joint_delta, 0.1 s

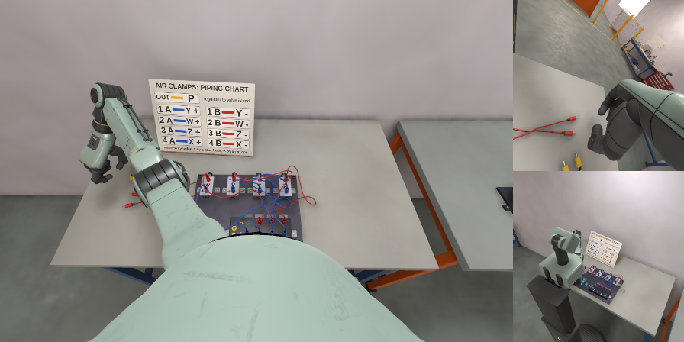R joints -37 55 46 38 -108 -105, 533 483 158, 5 8 -100, -87 50 0, 11, tips 22 35 129, 23 78 131, 8 52 90, -13 48 80. Torso joints 703. Base. Head 0 56. Camera 100 0 811, 56 0 -83, 0 -100 0

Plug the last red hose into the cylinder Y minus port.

R500500500500500500501t500500500i500500500m500500500r500500500 B500500500
